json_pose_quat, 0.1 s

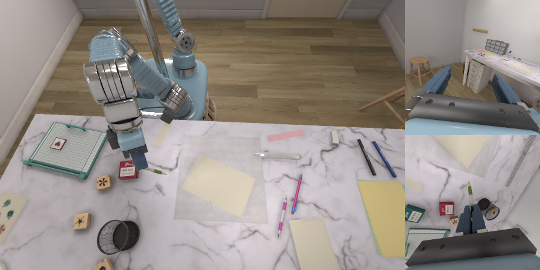R 84 -609 195, 0 -38 -92, 48 -81 34, 8. L 342 292 203, 68 -73 -7, -74 -68 -2, 94. Camera 270 -743 651, -7 43 -90, 100 7 -4
{"right": {"position": [0.084, -0.609, 0.195], "rotation": [0.190, 0.951, 0.241, -0.048], "gripper": 0.008}, "left": {"position": [0.342, 0.292, 0.203], "rotation": [0.268, 0.667, -0.300, 0.627], "gripper": 0.094}}

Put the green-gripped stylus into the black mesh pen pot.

{"right": {"position": [0.067, -0.649, 0.212], "rotation": [0.233, 0.918, 0.280, -0.157], "gripper": 0.005}, "left": {"position": [0.342, 0.293, 0.203]}}
